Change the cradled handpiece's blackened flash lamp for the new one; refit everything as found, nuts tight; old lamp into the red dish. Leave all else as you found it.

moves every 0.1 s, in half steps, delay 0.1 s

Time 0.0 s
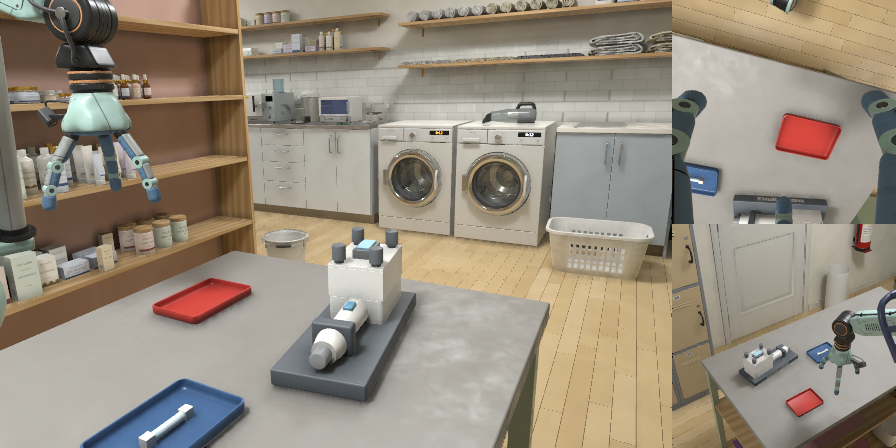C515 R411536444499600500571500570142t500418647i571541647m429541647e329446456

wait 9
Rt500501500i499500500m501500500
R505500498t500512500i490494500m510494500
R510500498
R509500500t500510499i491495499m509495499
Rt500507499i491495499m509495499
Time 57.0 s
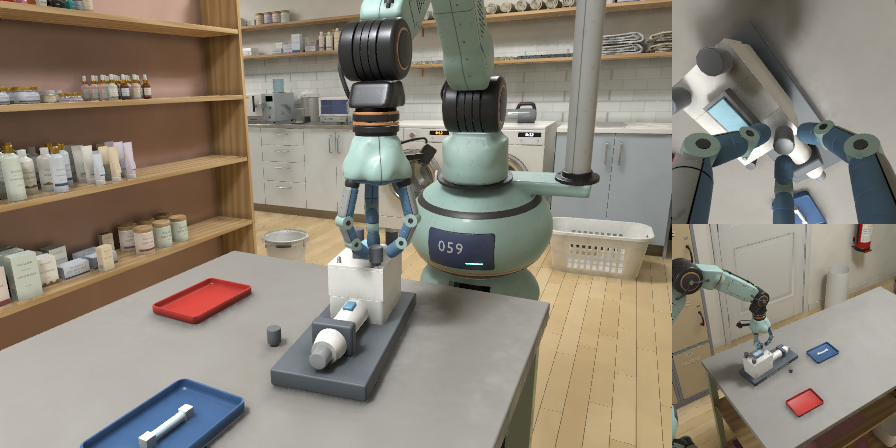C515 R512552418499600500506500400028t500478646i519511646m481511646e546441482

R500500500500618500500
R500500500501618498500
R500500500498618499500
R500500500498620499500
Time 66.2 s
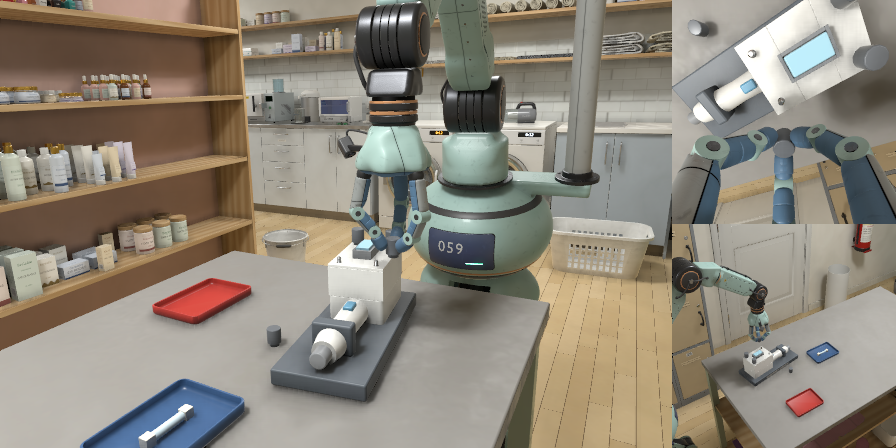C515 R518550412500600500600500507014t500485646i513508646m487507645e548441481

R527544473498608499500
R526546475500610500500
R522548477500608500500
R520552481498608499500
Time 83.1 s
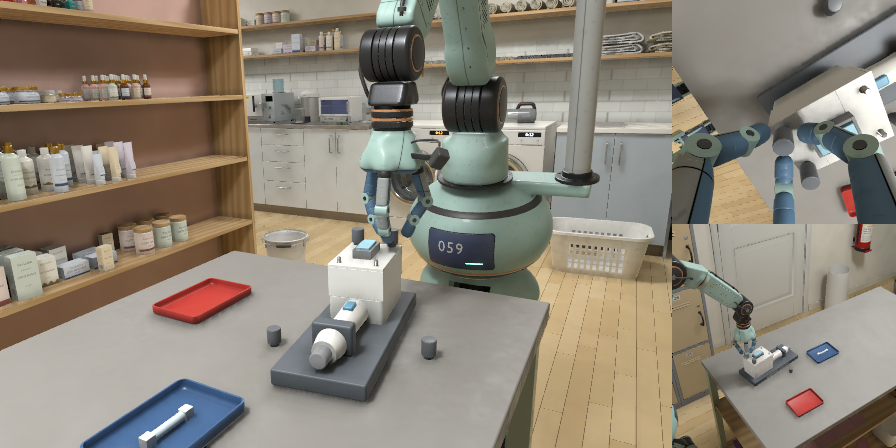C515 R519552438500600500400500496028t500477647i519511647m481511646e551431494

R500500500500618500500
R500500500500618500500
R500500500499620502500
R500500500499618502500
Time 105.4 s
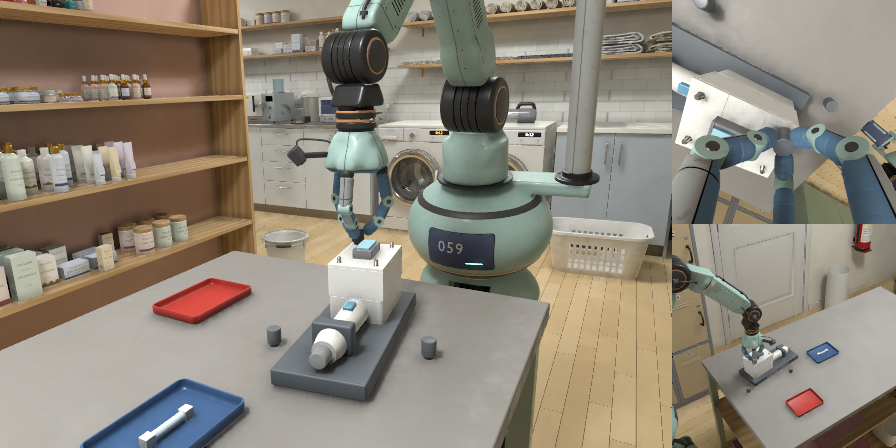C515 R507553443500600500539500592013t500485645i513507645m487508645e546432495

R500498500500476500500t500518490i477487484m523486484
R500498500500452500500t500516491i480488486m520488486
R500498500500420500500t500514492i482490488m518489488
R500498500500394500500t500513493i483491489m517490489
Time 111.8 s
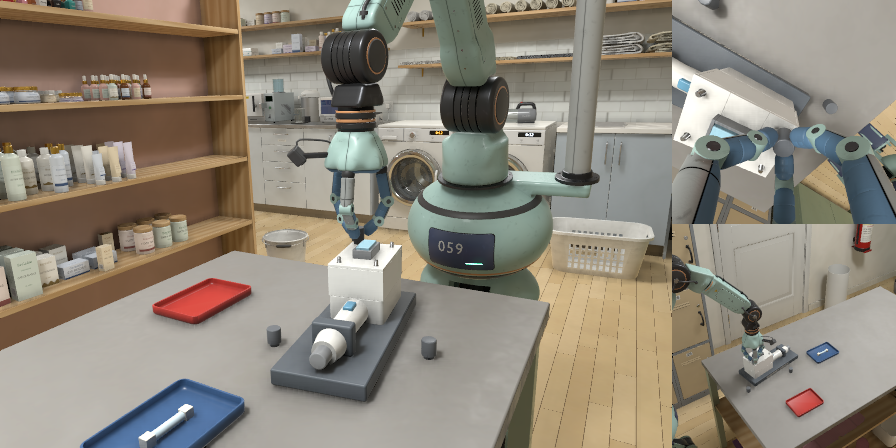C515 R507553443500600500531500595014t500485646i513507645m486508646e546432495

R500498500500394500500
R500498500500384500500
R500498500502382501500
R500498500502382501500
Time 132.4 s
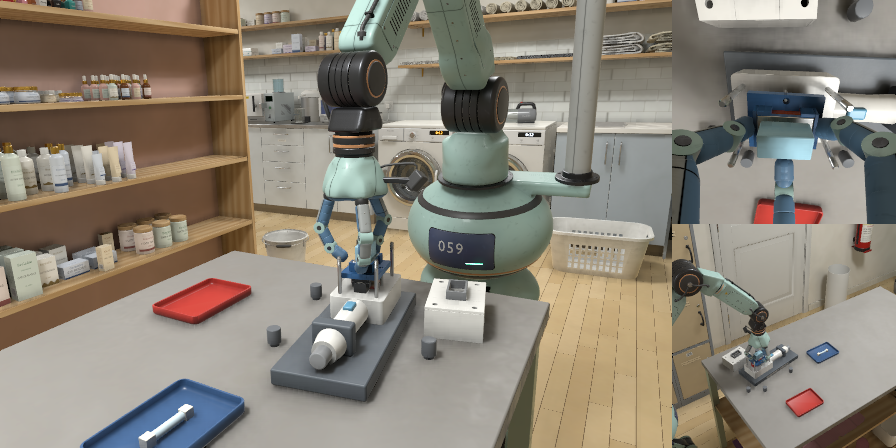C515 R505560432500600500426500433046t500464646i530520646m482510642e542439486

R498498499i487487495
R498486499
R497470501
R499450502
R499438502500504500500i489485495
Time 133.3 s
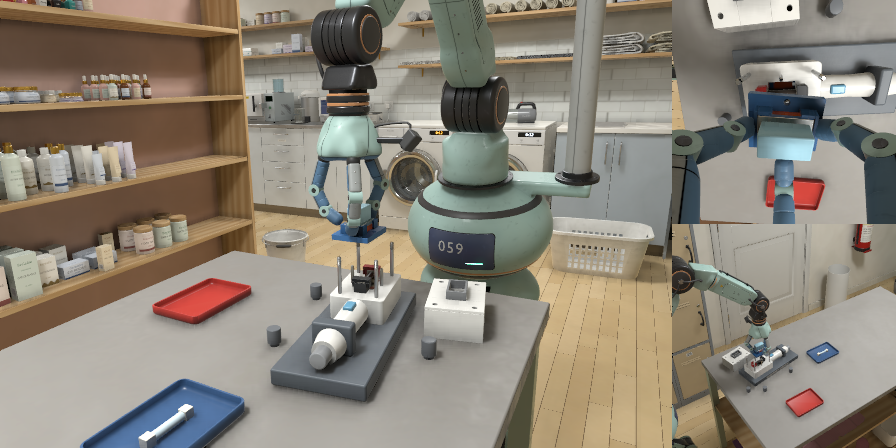C515 R503546433500600500418500442045t500464646i529521646m483510642e545434492

R413550515500578500500
R412568517500588500500
R429588514500592500500
R446600510499590502500
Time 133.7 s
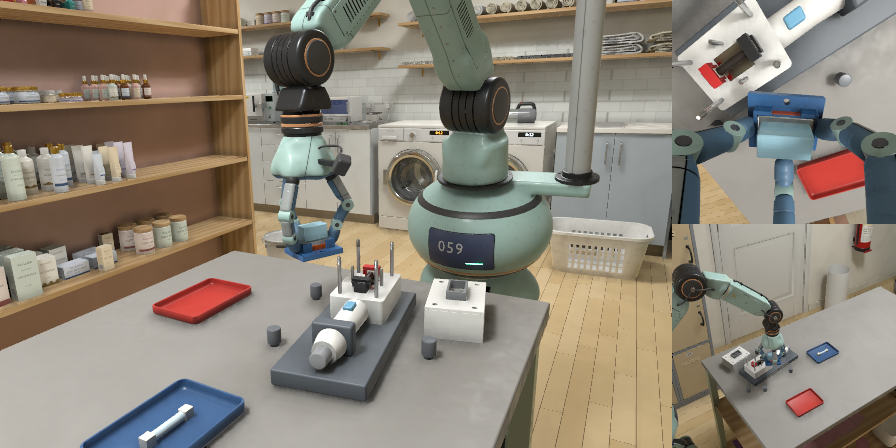C515 R485555436501600500400501496045t500464646i530520646m483510642e534442488

R469598505499578502500
R488586503499562502500i491484495
R497562501499534502500
R500536500
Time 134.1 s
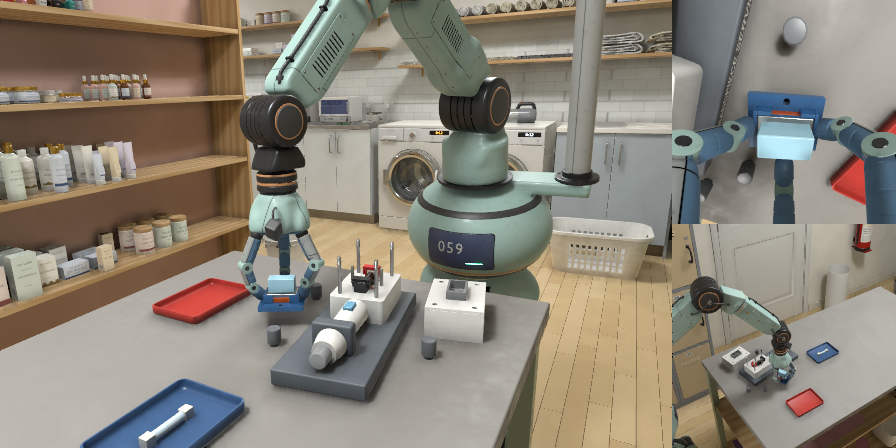C515 R477574437501600500412500548045t500464646i530520646m483510642e524455482

R500516500500502500500
R500504500500500500500
hold
hold
R500502500t500506499i494493498
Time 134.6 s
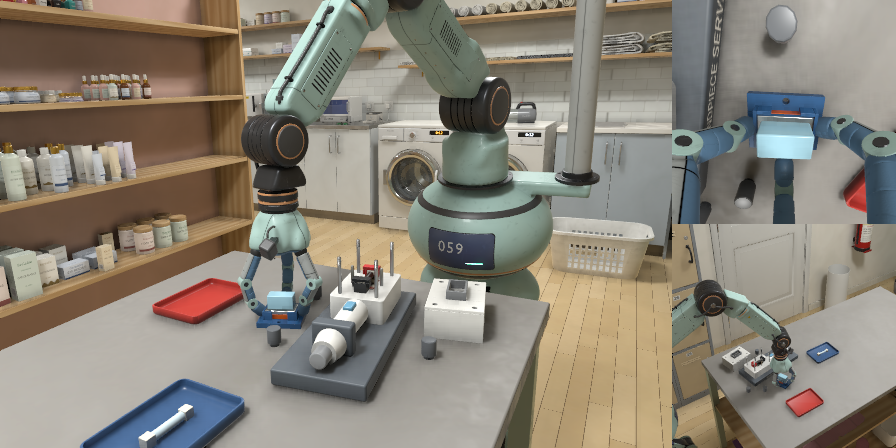C515 R477581437500600500417500556046t500464646i531520646m483510642e523457480

Rt500499500i500500501
Rt500498500i502501500m498501500
Rt500496500i504502500m496502501
Rt500491500i509504500m485509503
Rt500490500i510504500m482510503
Rt500496500i510503500m484509503
Ri502500500m490506502
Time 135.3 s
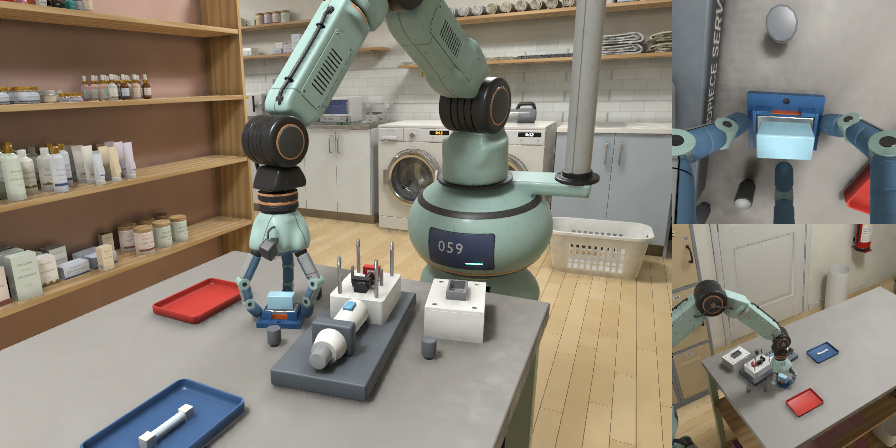C515 R477581437500600500417500556060t500457646i536523647m475514644e523457480

R500490500i498498500
R502472501
R502454501m498501500
R502444501
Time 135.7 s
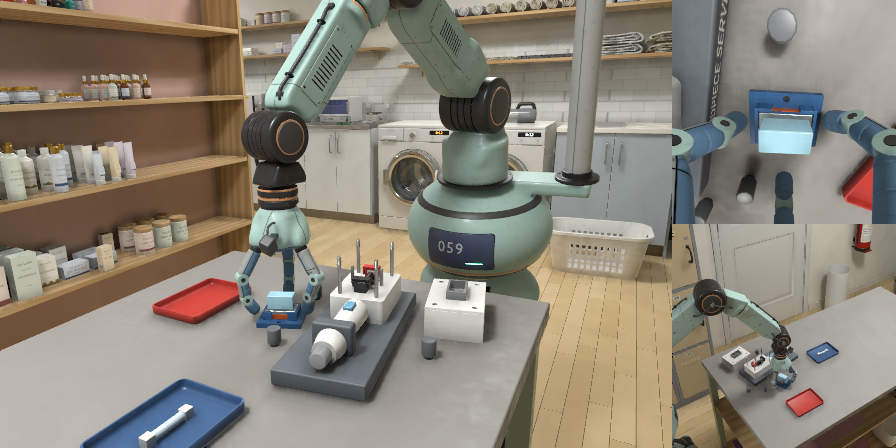C515 R477579437500600500417500556074t500455646i541524647m462522647e524456481

R507436499500504500500
R518428500500506500500
R528420502500508500500
R534418503501508498500
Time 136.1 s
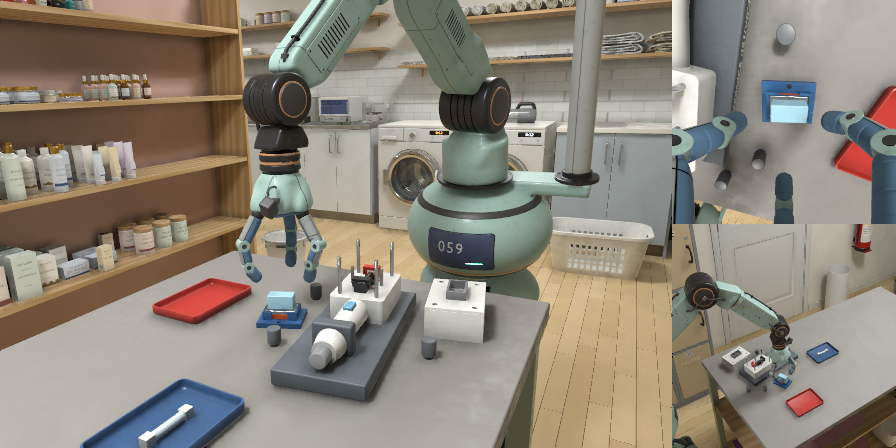C515 R479564437500600500418500558074t500455646i539523647m461523646e529448485

R530430501501508498500
R524450501
R513472500500504500500
hold
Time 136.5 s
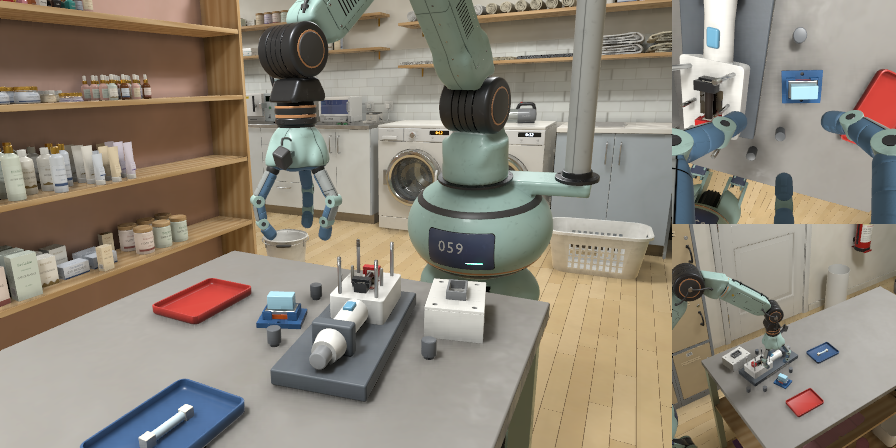C515 R486549438500600500421500562074t500455646i539523647m461523646e536439491

R500498500
hold
hold
Rt500498501i501501501m498501501
Rt500489503i509505503m491505503
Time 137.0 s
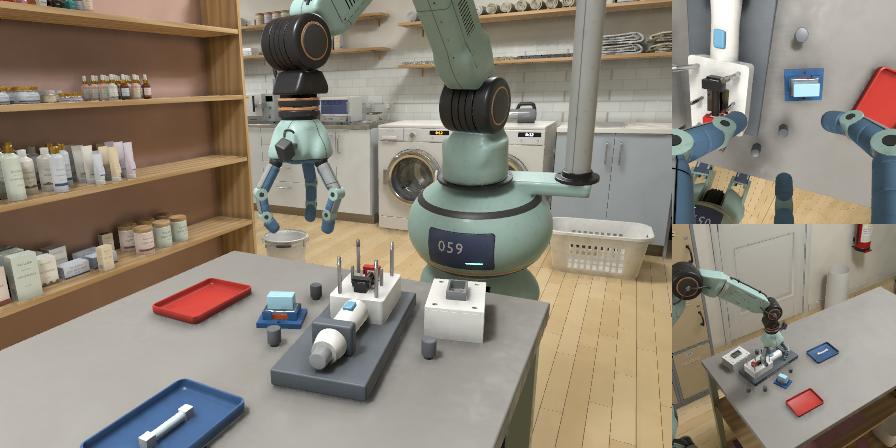C515 R486548438500600500422500563075t500455646i539523647m461523646e537438491

Rt500478503i520512502m480512502
Rt500473501i527515500m473515500
Rt500476498i523513497m477513497
Rt500484497m486508497
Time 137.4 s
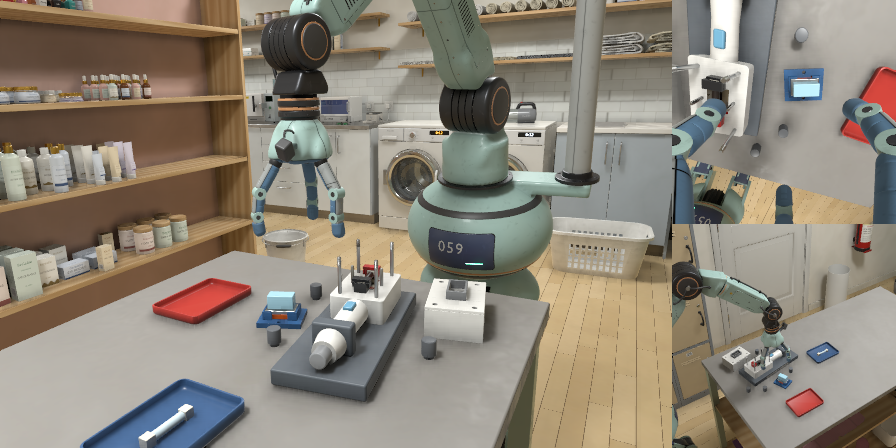C515 R486548438500600500422500563126t500430650i562536649m438536649e537438491

hold
hold
hold
hold
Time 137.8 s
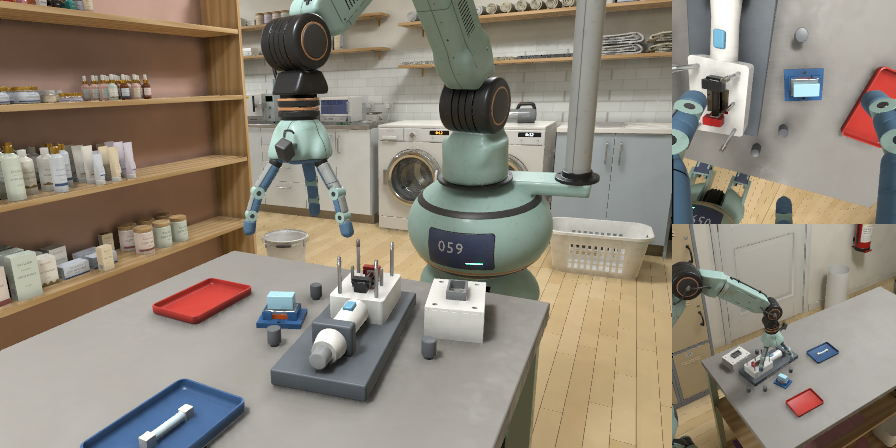C515 R486548438500600500422500563142t500418647i571541647m429541647e537438491

R502500501t500513500i489494500m510494500
Rt500512500
R504502500t500511500i490494500m510495500
R507502499t500506499i491495499m509495499
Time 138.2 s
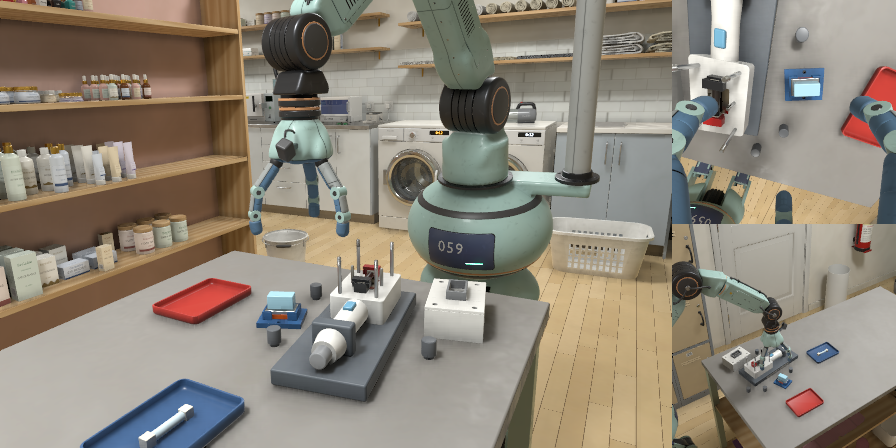C515 R487548438500600500422500563125t500429647i561535647m438535647e537438491

R509502500500502500500t500506500i490494500m510495500
R508504502t500505500i490494500m510494500
R508504502500502500500t500506500i489494500m510494500
R511502501501502498500t500507500i490494500m510494500
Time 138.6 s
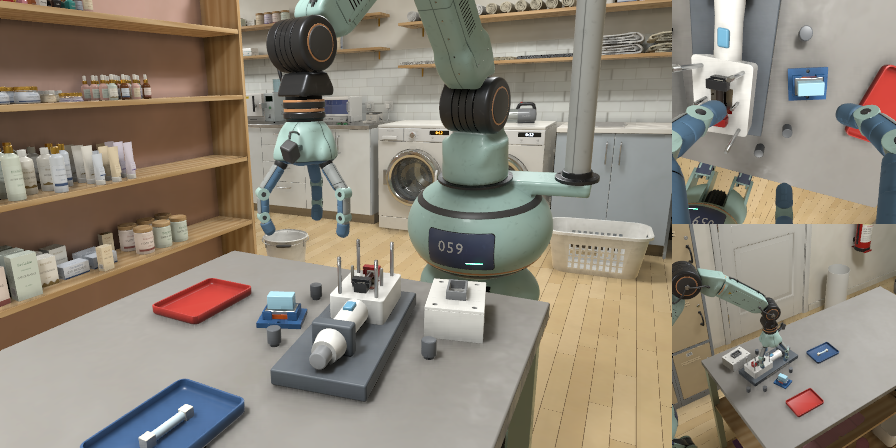C515 R488548438500600500423500564106t500436647i551530647m448530647e538438492

R513504500501502498500t500508500i490494500m510494500
R513504500500504500500t500508500i490494496m510494497
R513504500t500509500i490494492m510494493
R514504503500502500500t500509500i488493487m510494490
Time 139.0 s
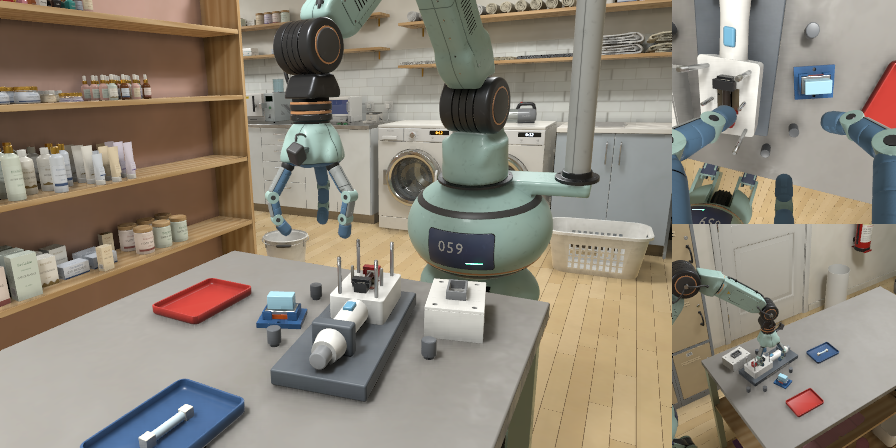C515 R491549438500600500425500566078t500446647i537521645m462522645e539437492

R515504501500504500500t500509499i490494490m511494489
R517504502500504500500t500511493i491495494m510494492
R520506501500504500500t500512490i497499498m505497496
R520506501500504500500t500513487i497498499
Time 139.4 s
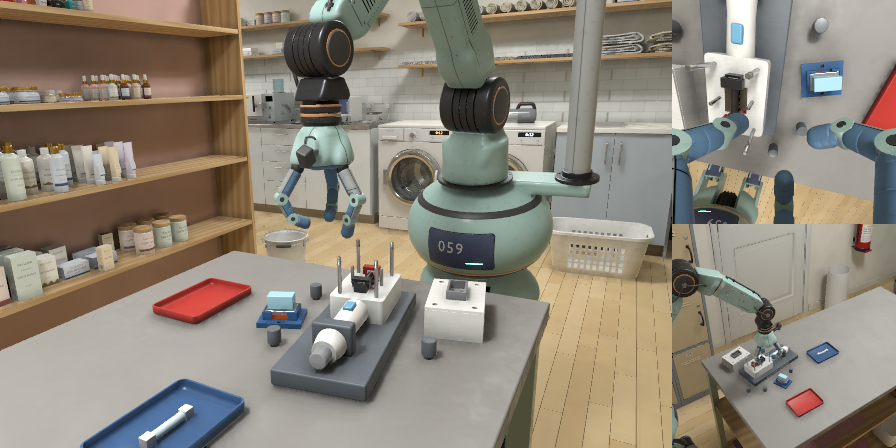C515 R495550438500600500426500567050t500459643i525514633m475515633e540436492

R520506501500504500500t500511491m502499499
R520506501500504500500t500509496
R521506502500506500500t500499503i496498498m504498498
R521506502t500494504i499500500m501499500
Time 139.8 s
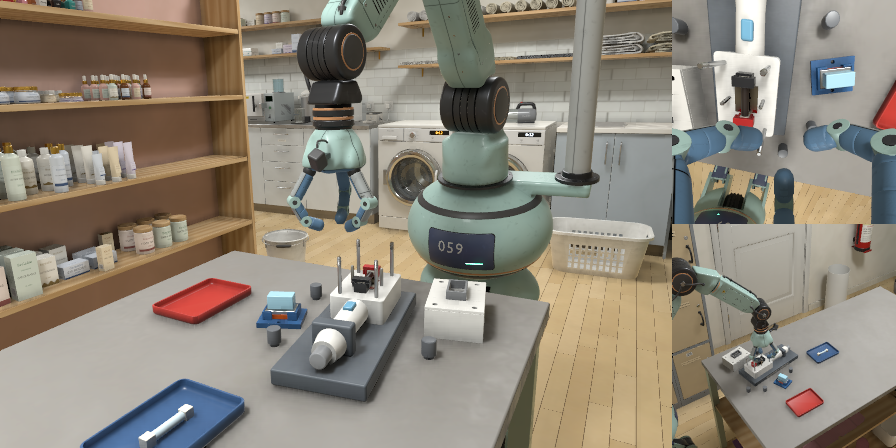C515 R499552438500600500428500570038t500472633i523513633m477513632e542435492

R520506501500504500500t500499499
R520506501500504500500t500503497
R520506501500504500500
R520506501500504500500t500503499
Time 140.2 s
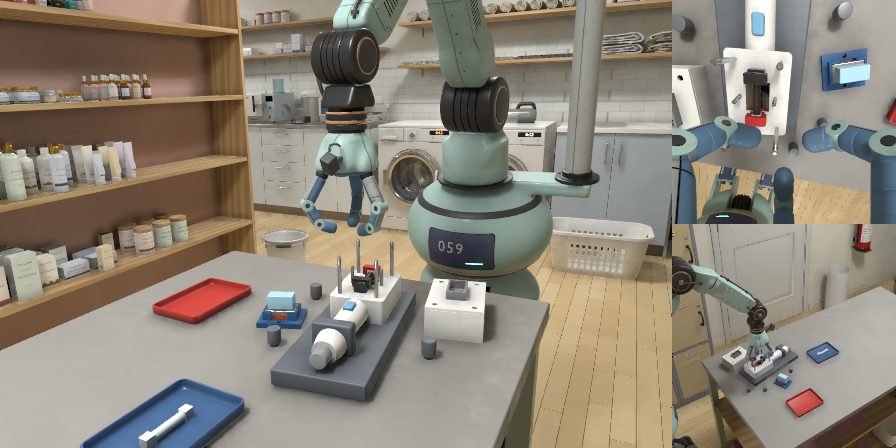C515 R503553439500600500431500572038t500471633i522513633m478513632e544434492

R517506502501504498500t500503499
R515504501501504498500
R513504500500504500500t500501500
R513504500
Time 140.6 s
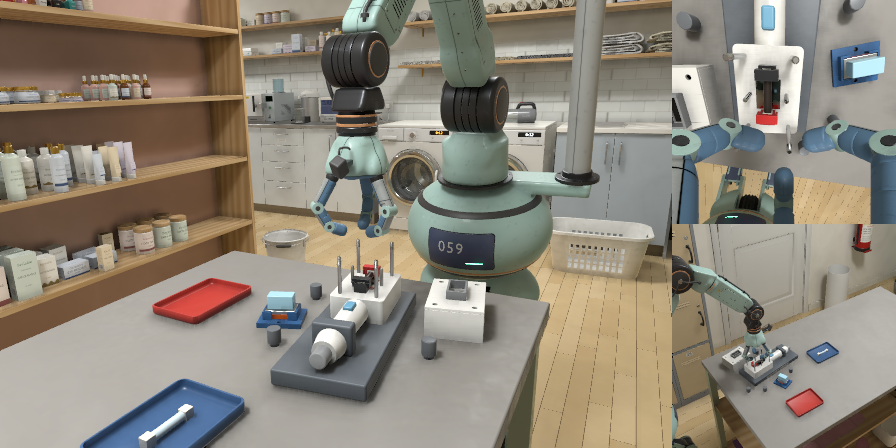C515 R507554439500600500433500574036t500474632i522513633m477513632e545434492

R513504502500502500500
R513504502
R511502501500502500500
R509502500500502500500
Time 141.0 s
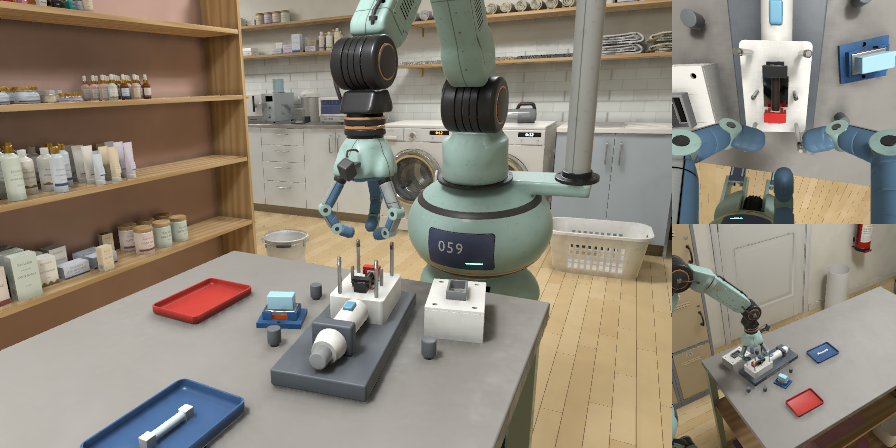C515 R510555439500600500434500575036t500474633i522513633m477513632e546433492

R507502499500502500500
R506502501
R506502501500502500500
R506502501
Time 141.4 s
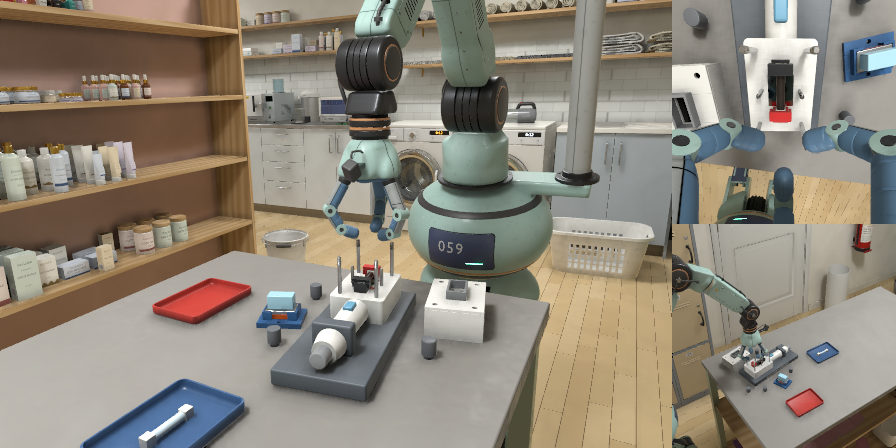C515 R512555439500600500435500576036t500474633i522513633m477513632e547433492

hold
R503500499
hold
hold
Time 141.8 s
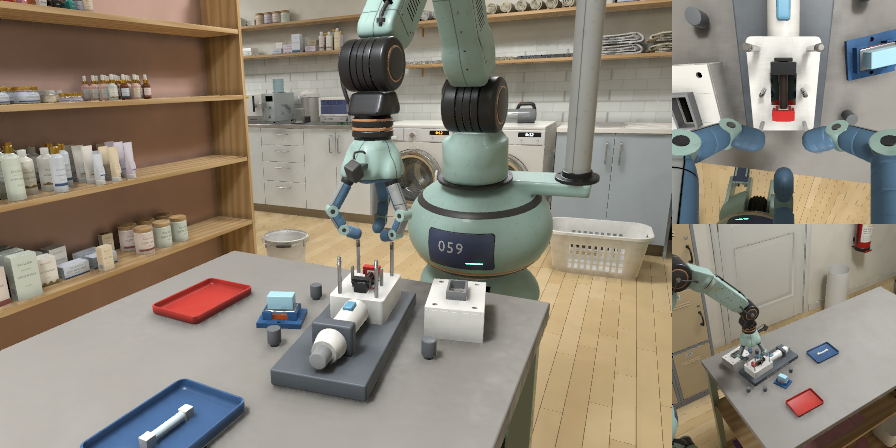C515 R512556439500600500436500577036t500474633i522513633m477513632e547433492

hold
R500518500
R501538498
R501554498
R501562498
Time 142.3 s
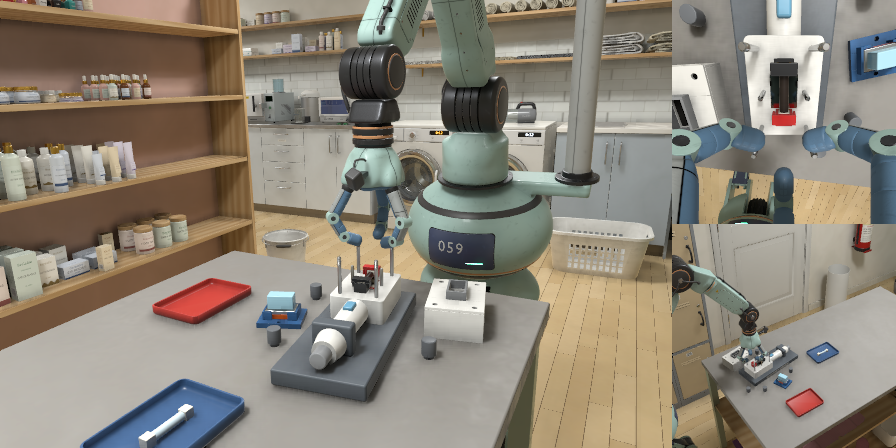C515 R513559439500600500436500577036t500474633i522513633m477513632e546435490

R500552500
R500534500
R499516502
hold
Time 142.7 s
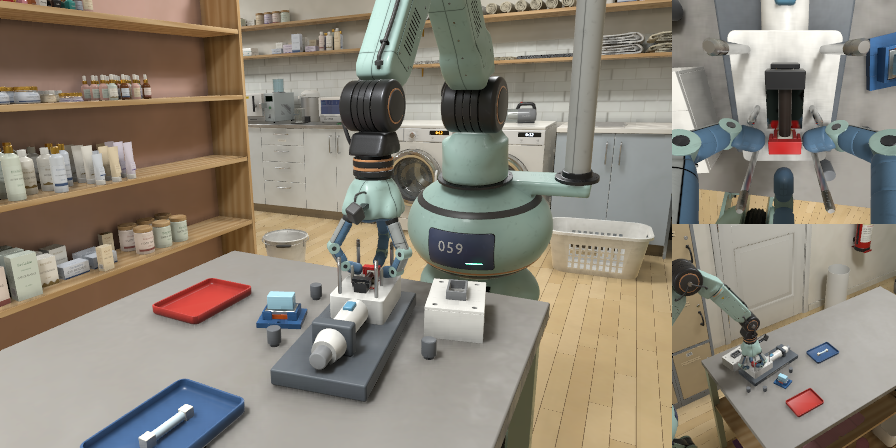C515 R513570439500600500436500577036t500474633i522513633m477513632e543440485

R500500500
Rt500506500i495497500m505497500
Rt500501499i499499499m501500499
Rt500504498i494496497m506497497
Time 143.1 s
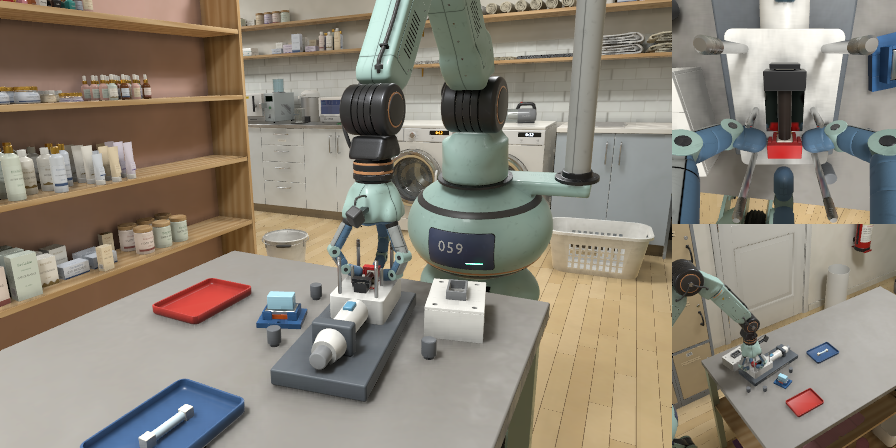C515 R512571439500600500436500577031t500476633i520512633m479512632e542440485

Rt500503500i500499500m504498500
Rt500508501i500500501
Rt500498501m502499502
Rm503498501
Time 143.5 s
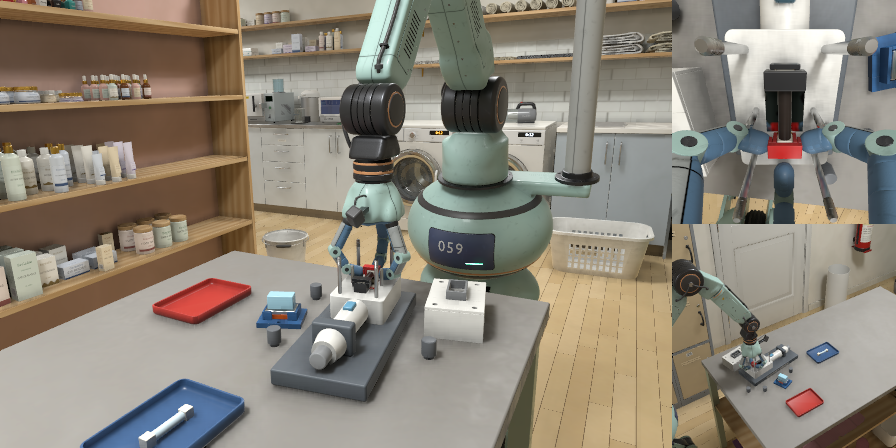C515 R513571439500600500436500577026t500480633i520512633m483510632e542440485

Rt500502498i496497497m503498498
Rt500508496i491494494m507496495
Rt500507497i492495496m505497496
hold
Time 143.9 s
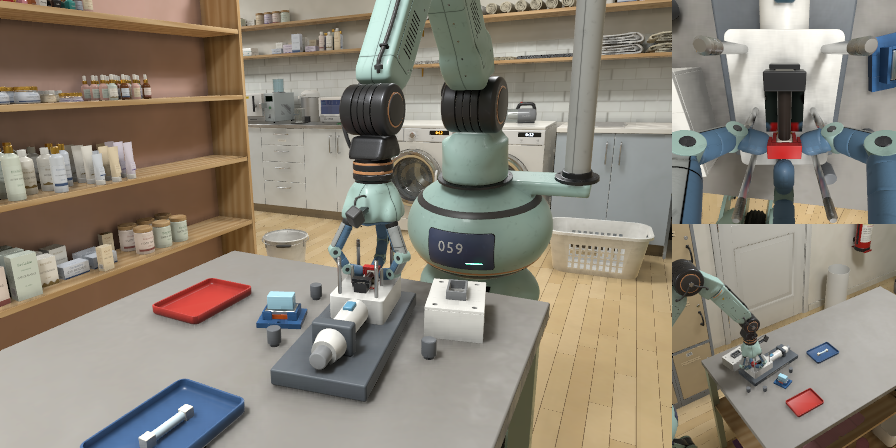C515 R512571439500600500436500577021t500479632i518512632m488507630e542440485

Rt500506497i493494496m502499499
Rt500508496i491493494m503498498
Rt500509495i490492493m504498497
Rt500510495i489491492m505497497
Rt500511494i487490491m505497497
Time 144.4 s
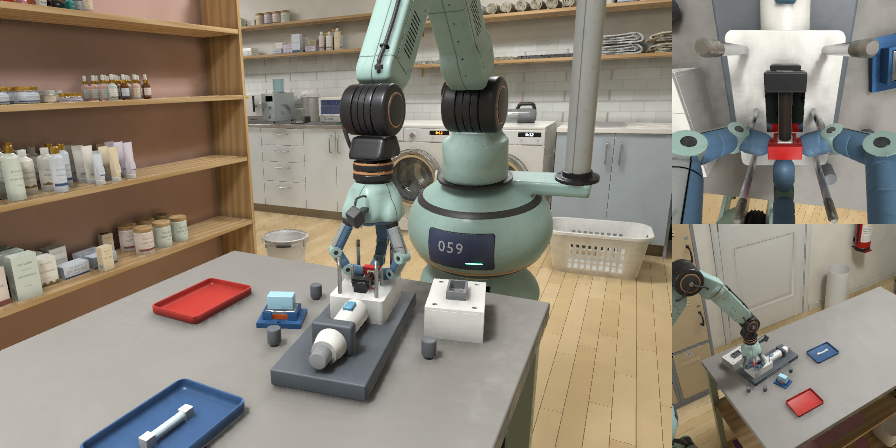C515 R513571439500600500436500577017t500480632i517512632m492504627e542440485

R501496503
R499492502
R499488502i487489490
R499486502
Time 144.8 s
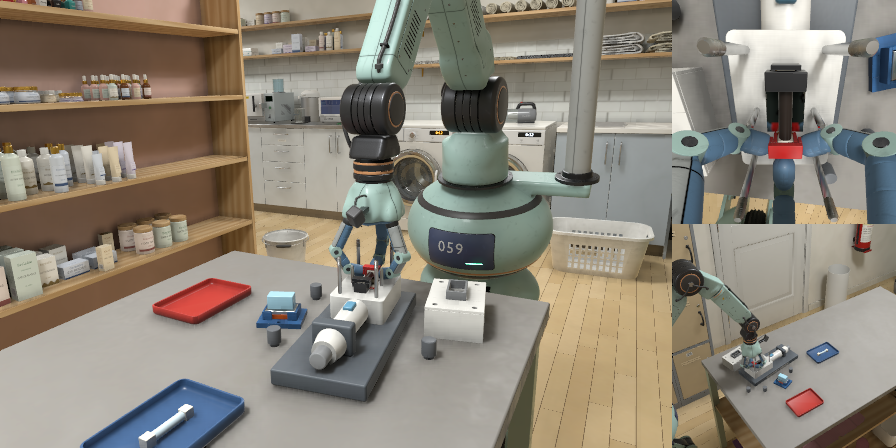C515 R513571439500600500436500576015t500480632i517512632m494503627e543440485

R499484502
R500482500
R500486500t500511492i491488492
R500490500t500510493i495488495m499501500
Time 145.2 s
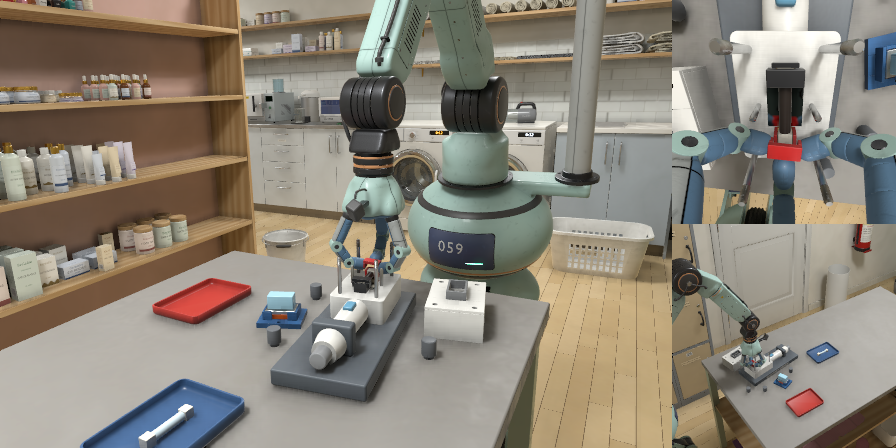C515 R513568439500600500436500577013t500480633i513513630m496502625e543439486

Rt500508495i499489498m497502502
Ri498488497
Rm499501501
Rt500505497i498491497m496502503
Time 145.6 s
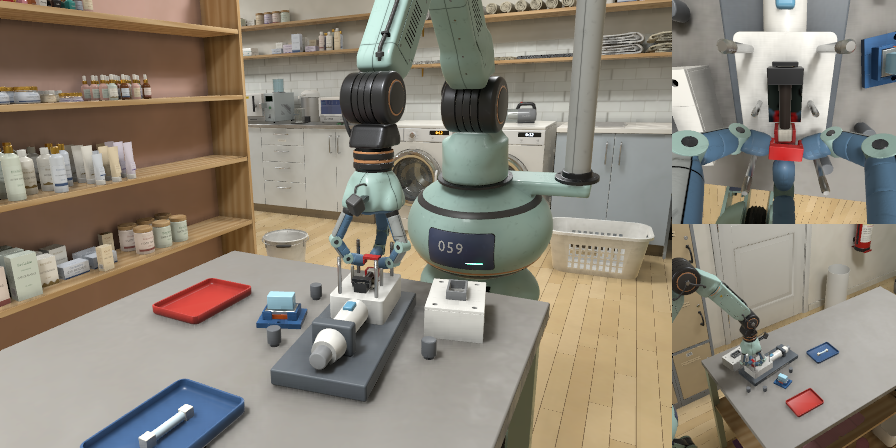C515 R513567439500600500436500577015t500481632i516513632m494503626e544438487

R500496500t500504498i498492497m496503503
R500478500t500503498i498493498m495503503
R499456502t500503498i498494498
R498440504500496500500t500503498i498495498m497501501
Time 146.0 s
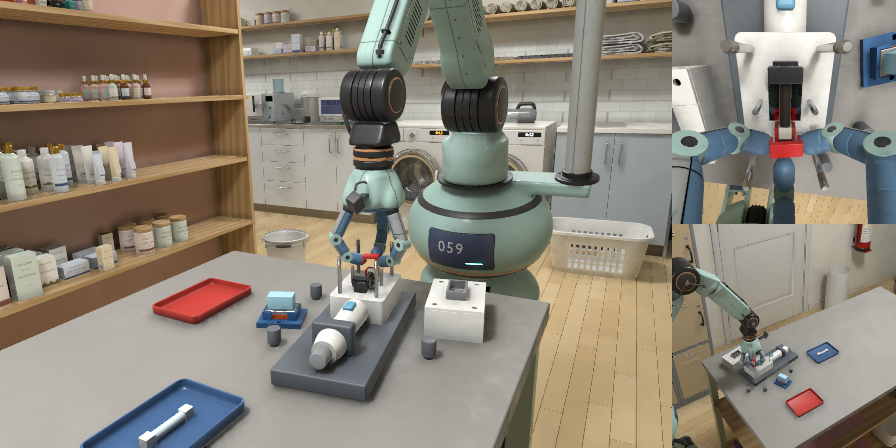C515 R513565439500600500436500577020t500480633i519512633m490506629e544437488

R493436505500488500500t500503498i498496498m498501501
R476454517500476500500
R457480533500462500500t500502499m499501501
R434506553501444498500i497496498
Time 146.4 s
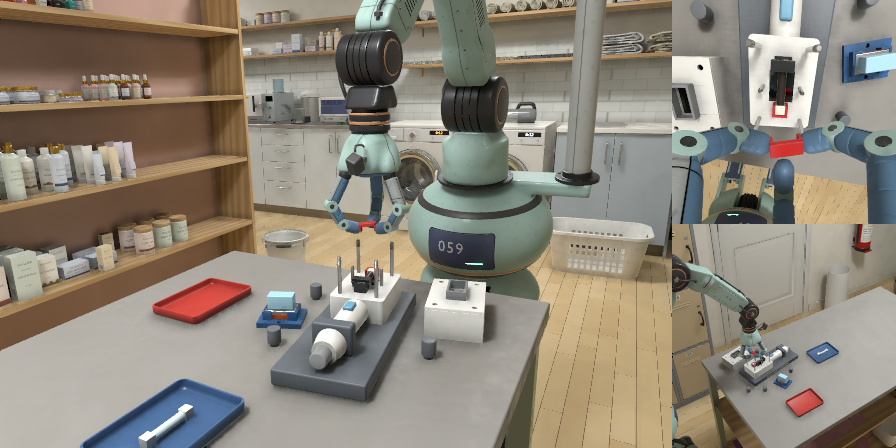C515 R510553441500600500428500570023t500480632i520512633m487507630e547432495

R419526565502432501500i496496498
R416546568502426501500t500503498i496495497m501500499
R421562566502422501500t500504498i495495497m501499499
R431580555500422500500m502499499
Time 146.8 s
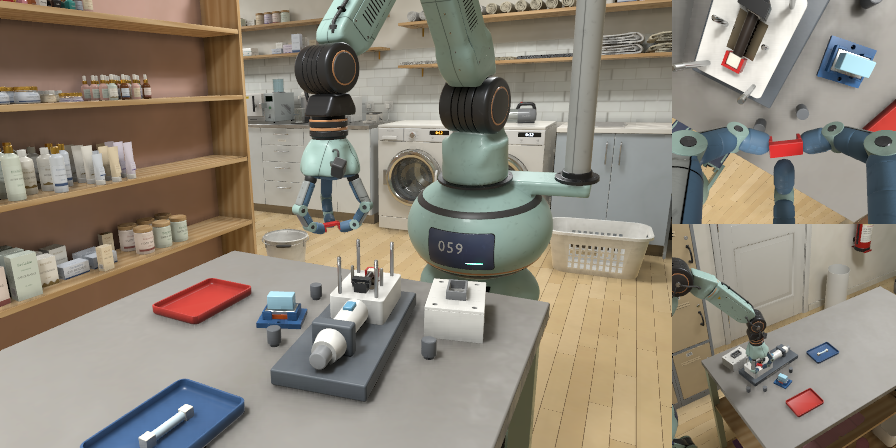C515 R496556452500600500407500536023t500479633i519512633m487508631e539434496

R449592540499426502500i495495497
R471596524501436503500
R488586510501452503500
R496562503499474502500
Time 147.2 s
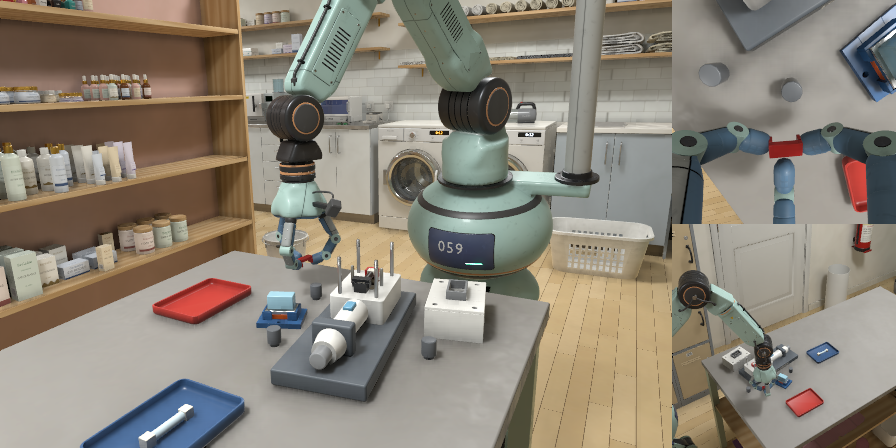C515 R483577463501600500403501476021t500479633i518512632m489507630e526444493

R499538502500490500500
R500516500i497495498m499500500
Rt500503498i499496499m498501501
Ri499497499m497501501
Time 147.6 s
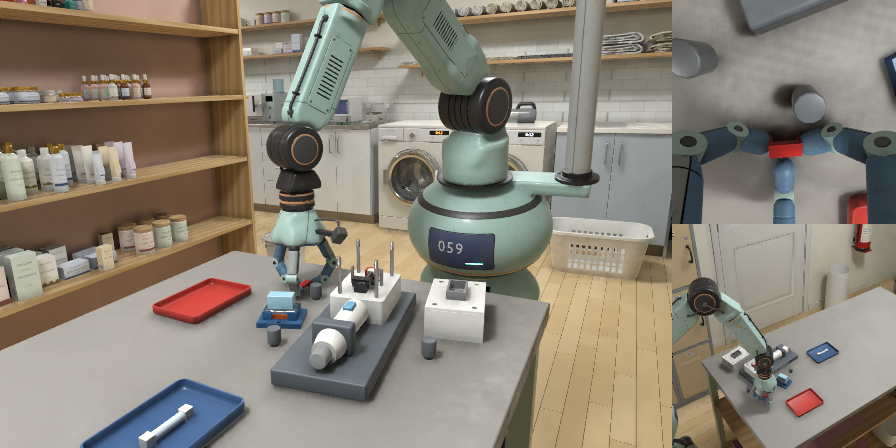C515 R482586464501600500407501464021t500479633i518512632m489507630e521450489

R500500500
Rt500502499m499501501
Rt500501500i499499500m501500500
Rt500499500i501500500m500500499
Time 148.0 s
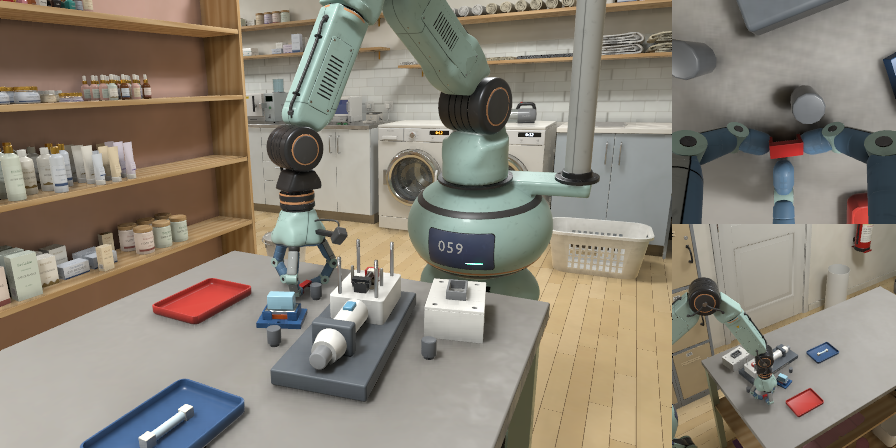C515 R482586463500600500407501464023t500479632i519512633m486508631e521450489

Rt500497500i503501500m498501499
Rt500495500i504502500m496502500
Rt500489500i510505501m488507502
Rt500492500
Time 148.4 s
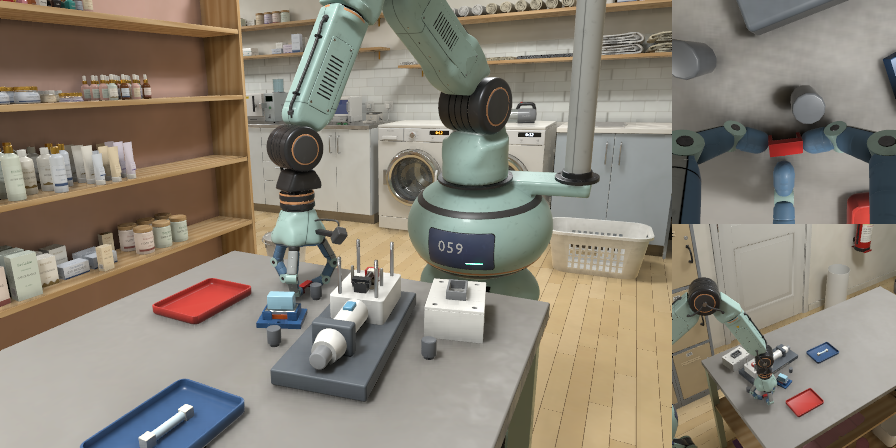C515 R482586463500600500407501464027t500477633i521513633m486508630e521450489

Rt500494500m491505502
R500498500t500499500i505502501
R500480500
R501458498500496500500t500504500i496497500m503498500
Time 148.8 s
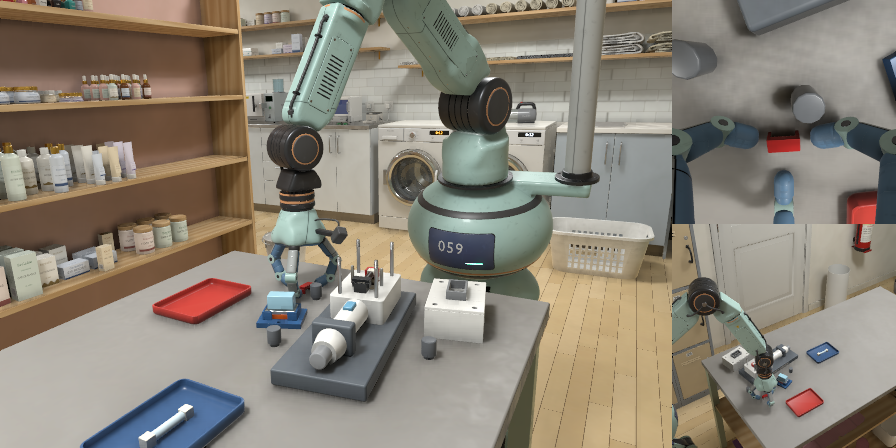C515 R482586463500600500407500464047t500468633i528517633m475515632e522450490

R508442488500472500500t500504500i494497499
R518434473500444500500
R529430450500420500500t500503500
R539432428500402500500t500503499i498499499m502499499
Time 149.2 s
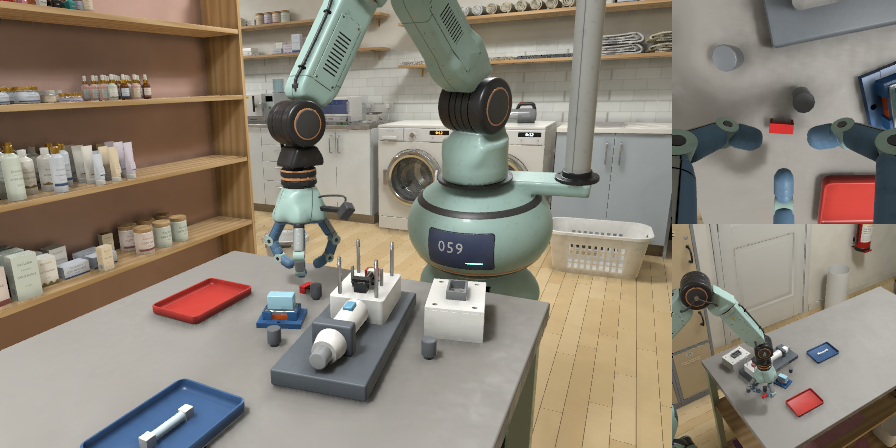C515 R484574461500600500417500445040t500472633i525515633m477513632e528443492

R547438416500394500500t500506498i495497497m505497498
R549444413500394500500t500502499i497498499m502499499
R550450411500396500500t500504499i494496498m505497498
R549454413500398500500t500498501i501500501m497502501
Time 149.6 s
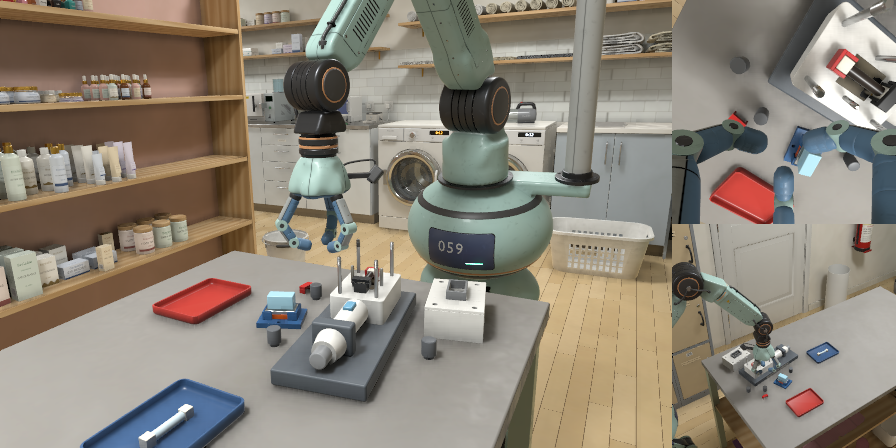C515 R494561443500600500479500402032t500476631i522513631m480511631e537438491

R547466416500404500500
R542482427500416500500t500497501i503502502
R529502450501438498500
R515516474501462498500m500500501
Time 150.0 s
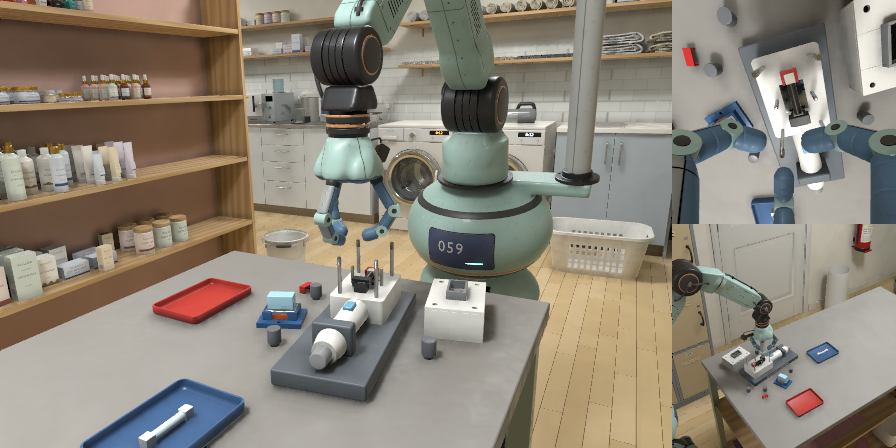C515 R504553425499600500549501413035t500475632i522512632m478513632e543440485

R505514489498480499500
hold
hold
hold
